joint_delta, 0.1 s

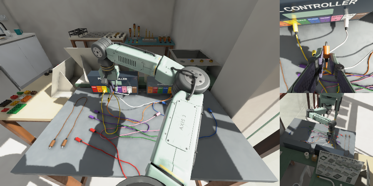R joints 32 108 -79 96 100 -94 72, 741 166 138, 18 1 -98, -10 -99 -3, 14. Torso joints 594. Base. Camera 242 2 515, 77 2 -63, 2 -100 0

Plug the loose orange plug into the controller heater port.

R504505509499507490499486 B500500500
